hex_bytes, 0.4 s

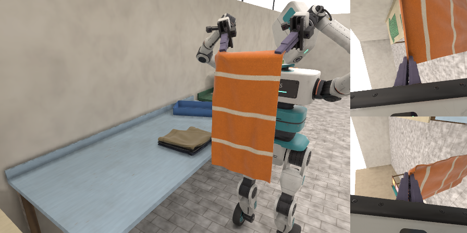R 196 65 973, -23 47 -85, 32 86 38, 3. L 367 66 831, -68 49 -54, 32 87 38, 3. Base. Camera 1486, 0 34 94, 100 1 0

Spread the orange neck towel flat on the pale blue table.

800800800800800800FFB8027FC807800800800FF67687F59AC
